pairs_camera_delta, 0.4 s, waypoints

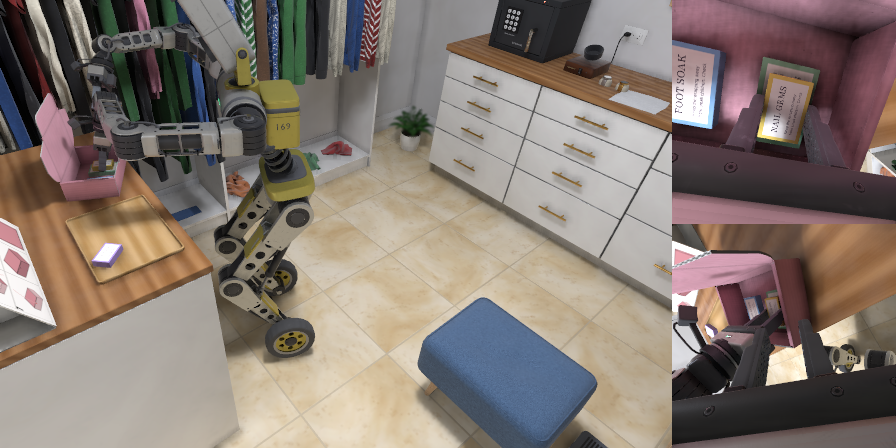R -785 -383 1490, -8 100 -5, -21 3 98, 30. L -749 -197 1459, -31 79 54, -24 -61 76, 39. Base. Camera 1676, 4 -78 -63

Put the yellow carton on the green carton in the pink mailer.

R: position x=+0 y=+0 z=+0 | L: position x=+0 y=+1 z=-1 grip=+15
